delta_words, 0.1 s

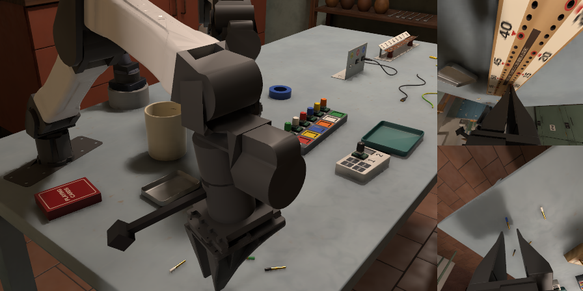R -8 413 436, 15 98 10, -52 0 85, 26. L 35 406 721, 4 85 -53, 100 -2 5, 3. Camera 441, 0 46 89, 100 0 0

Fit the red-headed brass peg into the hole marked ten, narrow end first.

R down 5 tipaway 0 close 10 L right 1 down 1 tipaway 0 open 15
